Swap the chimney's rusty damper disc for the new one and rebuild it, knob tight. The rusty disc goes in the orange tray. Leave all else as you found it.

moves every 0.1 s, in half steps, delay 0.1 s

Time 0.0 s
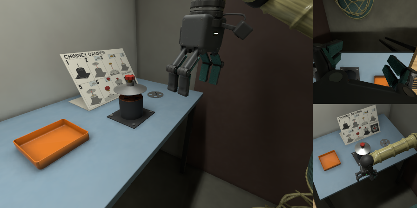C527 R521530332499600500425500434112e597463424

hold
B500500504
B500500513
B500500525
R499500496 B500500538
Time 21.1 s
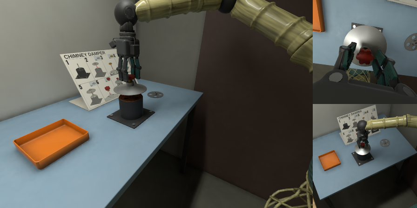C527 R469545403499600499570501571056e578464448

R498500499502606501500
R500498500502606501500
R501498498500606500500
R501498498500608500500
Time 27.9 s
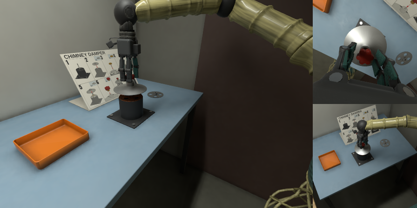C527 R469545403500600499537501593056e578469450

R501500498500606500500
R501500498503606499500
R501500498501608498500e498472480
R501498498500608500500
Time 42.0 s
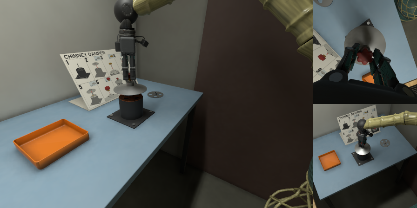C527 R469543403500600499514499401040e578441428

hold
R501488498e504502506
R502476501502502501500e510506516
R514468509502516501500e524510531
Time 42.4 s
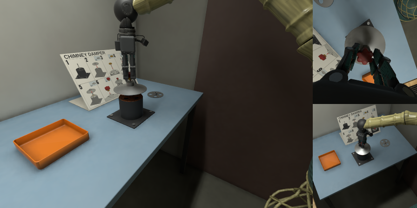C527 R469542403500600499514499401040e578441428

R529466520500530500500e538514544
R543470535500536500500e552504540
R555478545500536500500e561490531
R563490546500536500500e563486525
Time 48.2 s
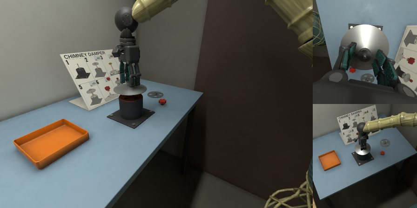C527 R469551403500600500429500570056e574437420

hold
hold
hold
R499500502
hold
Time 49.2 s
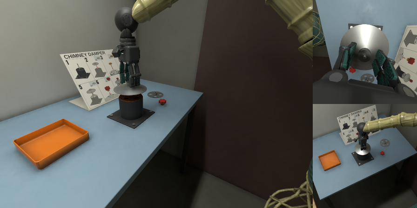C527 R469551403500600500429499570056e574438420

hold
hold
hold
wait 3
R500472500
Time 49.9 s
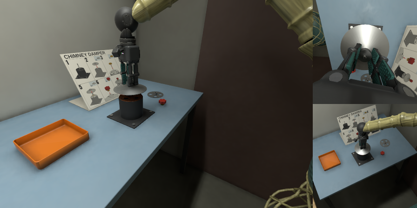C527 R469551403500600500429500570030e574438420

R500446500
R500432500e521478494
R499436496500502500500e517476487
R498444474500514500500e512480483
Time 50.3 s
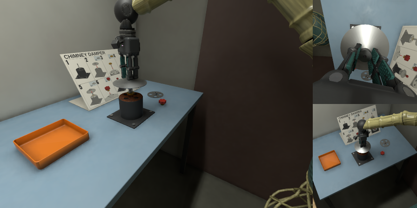C527 R469542403499600500429499570030e577435420

R497454451500526500500e504488487
R497468425500532500500e492486472
R495484406500536500500e482492471
R495508399500536500500e473494460
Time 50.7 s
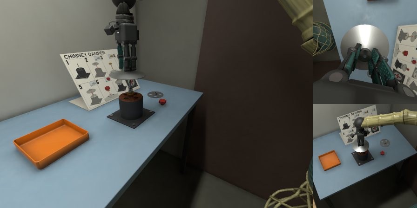C527 R469532394499600500441500581030e579431415

R495528401500536500500e466500462
R497548408500536500500e460510468
R497562419500536500500
R497574432497536501500
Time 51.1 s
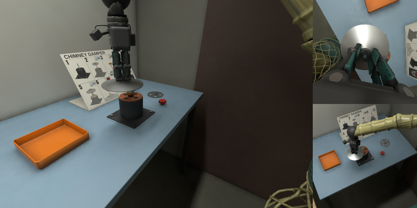C527 R467537372500600501466499594030e571431407

R499582439497536501500e454524474
R497588451499536502500e451530477
R497596463500536500500e451526463
R500600468500536500500e452528461
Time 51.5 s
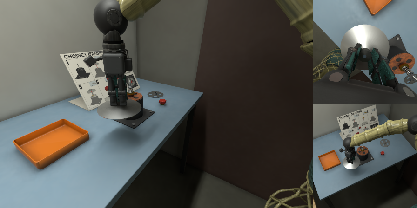C527 R466555359500600501493499600030e561435399

R502598475499536502500e453540482
R500592487499534502500e457542490
R501582496499528502500
R501560498500516500500
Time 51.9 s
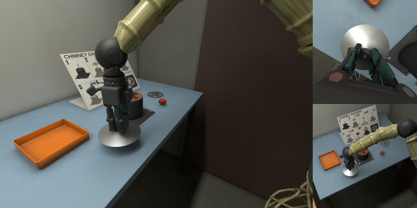C527 R466576353500600500520500598030e550443393

R501534498
R502514501
hold
R500502500
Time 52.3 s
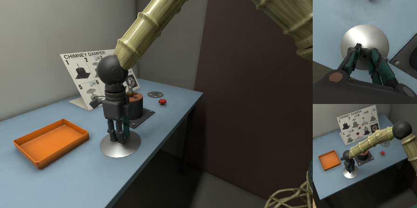C527 R466585353500600500527500596030e546447391

hold
R500502500500500500525
R500500500
hold
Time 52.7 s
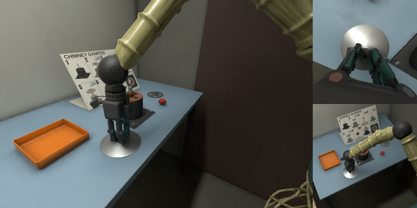C527 R466586353500600500527500596040e546447392

hold
hold
R500498500
hold
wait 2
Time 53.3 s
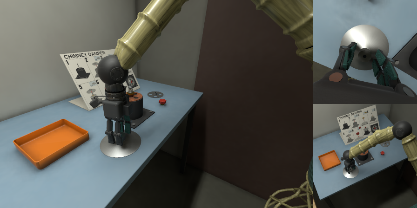C527 R466585353500600500527500596056e546447392

R500476500
R500448500
R503422511500504500500e539462511
R502410526500510500500e547456516
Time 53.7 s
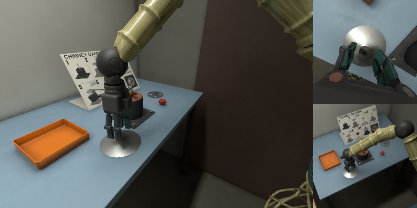C527 R466578354500600500527500596056e549444392

R502404539500512500500e551458525
R502406545500510500500e552466534
R501410553500510500500e550484559
R503416560501510498500e550490561
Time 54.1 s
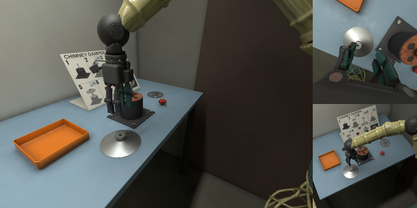C527 R467557362499600500535500594056e560435398

R504422571501512498500
R503428575500512500500
R503440581500510500500
R503456592501510498500
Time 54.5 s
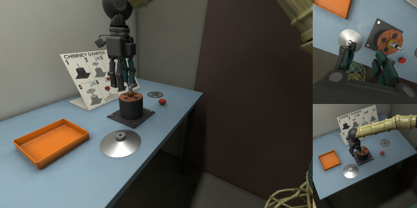C527 R468540378499600500543501590056e571433409

R505484599501510498500
R505506594502510501500e520510536
R504526571502510501500e507512523
R502536545502508501500e497514516
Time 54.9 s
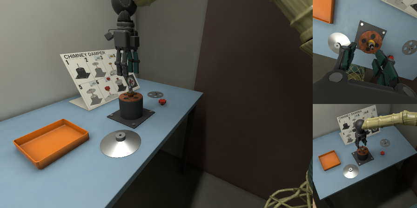C527 R469538398499600500550501587056e578434419

R501546523501506498500e489514509
R500548506
R501552498502500501500
R501552498
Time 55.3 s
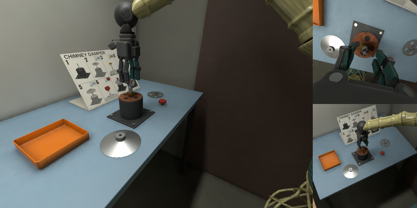C527 R469548403500600500553500585056e576437421

R501542498
R500532500
R500518500
hold
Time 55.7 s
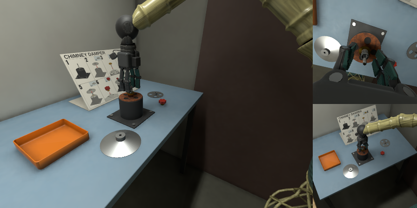C527 R469557403500600500552500585056e572440422

hold
R501498498
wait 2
R499498497
hold
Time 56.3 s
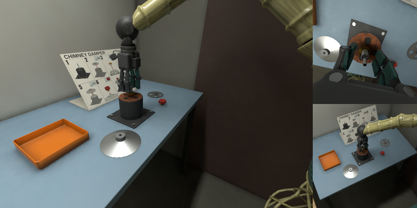C527 R469557403500600500552500585056e572441422

R501500498
hold
hold
R501498498500500500460
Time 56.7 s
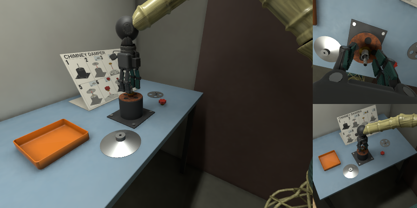C527 R469557403500600500552500585056e572441422

R501498498500500500460
R501500498500500500460
R500500500500500500461
hold
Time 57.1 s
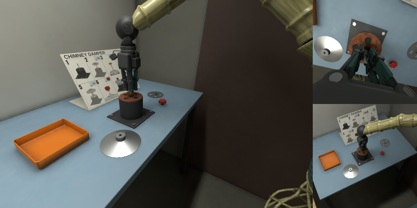C527 R469557403500600500552500585016e572441422

hold
hold
hold
R501462498
R501424498
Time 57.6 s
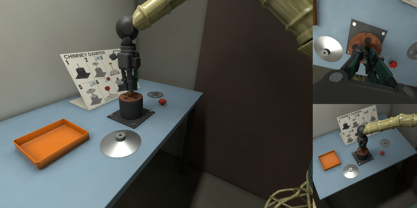C527 R469557403500600500552500585015e572441422

R501408498
R499422496e521474488
R491454476
R483480448
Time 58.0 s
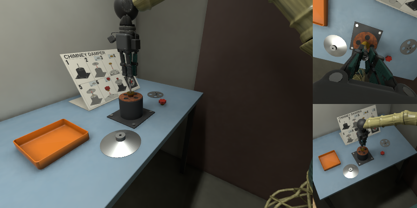C527 R469539402499600500552500585015e578435421

R476498420
R471508402
R470518393e451500438
R470526393e450506441
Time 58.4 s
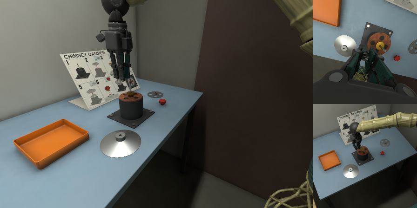C527 R463539384500600501552500585015e571434412

R469530395e448526466
R470534400e445530467
R469542403
R471546402
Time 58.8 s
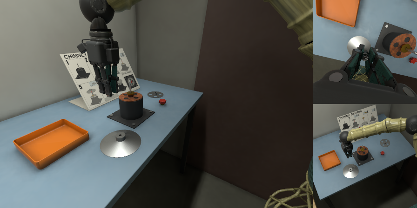C527 R457546362500600501552499585015e560437401

R473550403
R474556407
R474564413
R474572418e448548453
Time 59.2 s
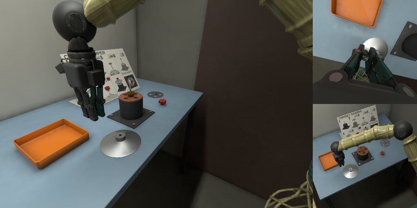C527 R450558341500600501552499585015e547444388

R479582428e447560470
R481588441
R488588460
R493580477
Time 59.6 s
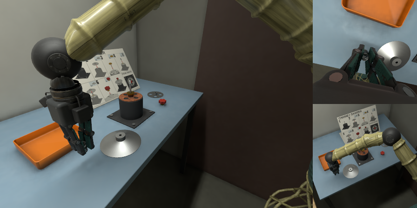C527 R446576326500600501553499585015e536456379

R499560491
R500538500
R501516503
hold
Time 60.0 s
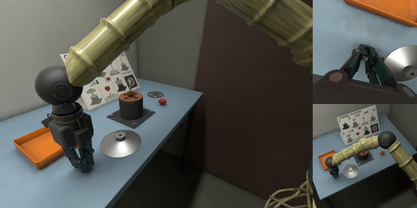C527 R445588324500600500553500585015e531463376

hold
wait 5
R500502500
hold
hold
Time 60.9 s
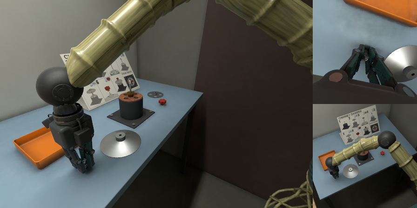C527 R445588324500600500552500585015e530464376

hold
R502500501500500500540
R500500500500500500540
R500500500500500500540
hold
